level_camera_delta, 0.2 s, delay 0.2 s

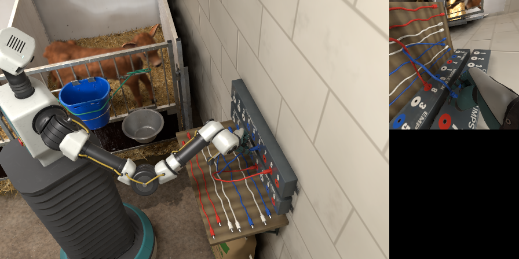R 152 1139 916, 68 73 4, -25 18 95, 8, tips 15 30 125, 15 64 126, 7 42 70, -10 41 62, -22 40 57. Base. Camera 1350, -4 74 67, 100 5 0

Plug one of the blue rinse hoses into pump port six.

R501501502501500500492t500507498i501492498m499501504r500499504l501500502 B500500500
